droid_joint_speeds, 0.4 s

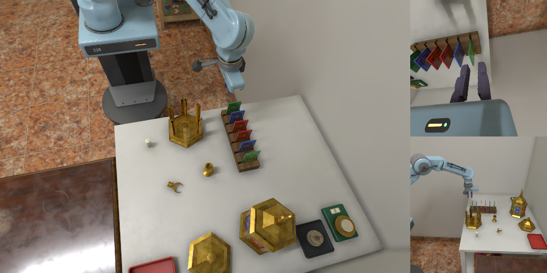R joints -32 51 8 67 -24 70 -73, 585 387 166, 2 6 -100, -100 -4 -2, 16. Torso joints 514. Camera 1030 180 707, -45 15 -88, 24 97 5

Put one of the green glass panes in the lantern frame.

[-0.01, 0.19, 0.00, -0.23, 0.03, 0.03, 0.06, 0.77, 0.000]
